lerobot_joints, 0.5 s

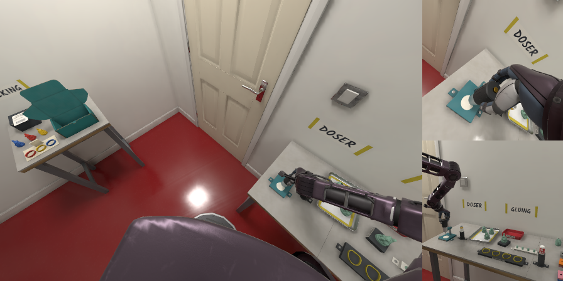R joints 65 58 -118 107 12 -60 117, 427 -276 141, -1 1 -100, 90 -43 -1, 44, tips 13 11 104, 20 68 106, 5 67 105, -8 34 55, -18 33 49. Torso joints 878. Base. Camera 117 17 786, 52 17 -84, 30 -95 0
{"j1.pos": 65.1, "j2.pos": 57.5, "j3.pos": -117.5, "j4.pos": 107.0, "j5.pos": 12.4, "j6.pos": -59.8, "j7.pos": 116.9, "grip.pos": 55, "thumb_x.pos": 12.9, "thumb_y.pos": 11.1, "thumb_z.pos": 104.3, "index_x.pos": 19.8, "index_y.pos": 67.8, "index_z.pos": 105.5, "middle_x.pos": 5.1, "middle_y.pos": 67.4, "middle_z.pos": 105.4, "ring_x.pos": -8.0, "ring_y.pos": 34.2, "ring_z.pos": 55.1, "little_x.pos": -18.2, "little_y.pos": 32.9, "little_z.pos": 49.4, "t1.pos": 878.1, "forward.pos": 0.0, "left.pos": 0.0, "turn_left.pos": 0.0}

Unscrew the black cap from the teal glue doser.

{"j1.pos": 74.8, "j2.pos": 38.3, "j3.pos": -125.6, "j4.pos": 92.8, "j5.pos": 55.6, "j6.pos": -81.3, "j7.pos": 161.3, "grip.pos": 54, "thumb_x.pos": 12.9, "thumb_y.pos": 11.4, "thumb_z.pos": 104.3, "index_x.pos": 19.7, "index_y.pos": 67.6, "index_z.pos": 105.5, "middle_x.pos": 5.1, "middle_y.pos": 67.3, "middle_z.pos": 105.4, "ring_x.pos": -8.1, "ring_y.pos": 33.6, "ring_z.pos": 55.7, "little_x.pos": -18.1, "little_y.pos": 32.9, "little_z.pos": 49.5, "t1.pos": 877.6, "forward.pos": 0.0, "left.pos": 0.0, "turn_left.pos": 0.0}
